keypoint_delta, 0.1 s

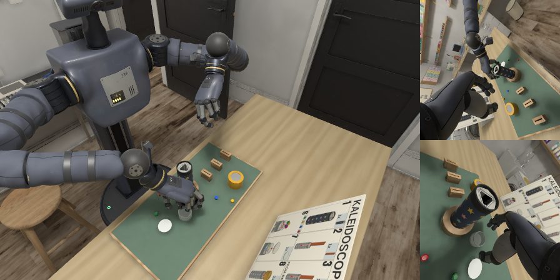R -77 653 380, 1 99 -12, 99 1 11, 61, tips 15 9 124, 24 85 126, 7 85 126, -10 40 66, -21 39 60. L 11 490 583, 29 93 -22, 57 2 82, 23, tips 15 -28 125, 23 -66 126, 7 -65 126, -10 -40 66, -21 -39 60. Camera 730, 1 70 71, 100 -1 0

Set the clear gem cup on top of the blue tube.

R504513499496500506506500505t500499501i500500500r500500500l500500500 L509509517505498512513499507t500501500i500500500m500500500r500500500l500500500
